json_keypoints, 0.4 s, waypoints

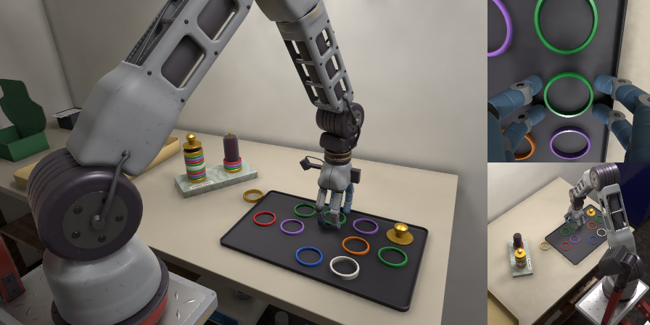R 765 -201 19, -1 0 -100, 100 -2 -1, 53, tips 19 -35 147, 18 34 146, -18 35 146, -18 -35 146. Base. Camera 60 -411 524, 75 49 -44, 52 -85 -7
{"arm": {"points": [765.8, -201.8, 138.6, 728.5, -200.6, 18.8, 801.7, -202.2, 18.4], "thumb": [18.6, -34.9, 146.8], "index": [18.4, 34.3, 146.3], "middle": [-18.4, 34.7, 146.2], "ring": [-18.4, -34.8, 146.5]}, "base": [0.0, 0.0, 0.000]}

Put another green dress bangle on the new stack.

{"arm": {"points": [765.5, -201.8, 136.2, 733.4, -200.7, 16.4, 796.1, -202.0, 16.1], "thumb": [18.6, -29.9, 145.8], "index": [18.4, 29.2, 146.3], "middle": [-18.4, 30.6, 146.1], "ring": [-18.4, -30.0, 146.3]}, "base": [0.0, -0.1, 0.000]}
